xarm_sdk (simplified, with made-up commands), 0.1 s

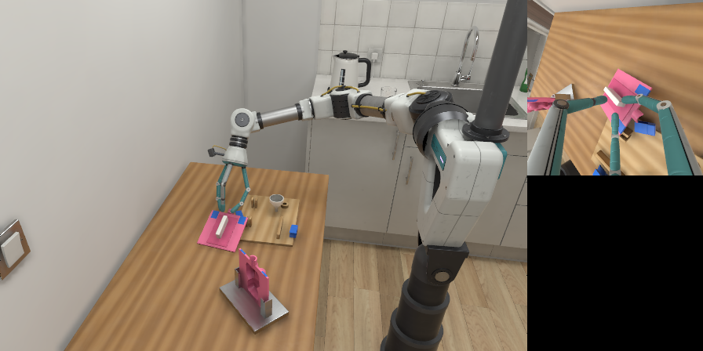R 598 -239 93, 11 56 -82, -16 -80 -57, 32, tips 0 -24 200, 19 11 200, -19 11 200. Base. Camera 332 834 894, 11 -85 -52, -99 -13 0
arm.set_servo_cartesian([598.5, -239.1, 93.4, -145.0, 0.1, -11.3])
arm.set_gripper_position(157)
arm.move_thumb(0.0, -24.1, 199.7)
arm.move_index(18.8, 10.6, 199.9)
arm.move_middle(-19.1, 11.1, 199.8)
base.move(0.0, 0.0, 0.0)

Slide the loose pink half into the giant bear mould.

arm.set_gripper_position(158)
arm.move_index(19.0, 10.6, 199.9)
arm.move_middle(-19.3, 11.5, 199.8)
base.move(0.0, -0.1, 0.0)
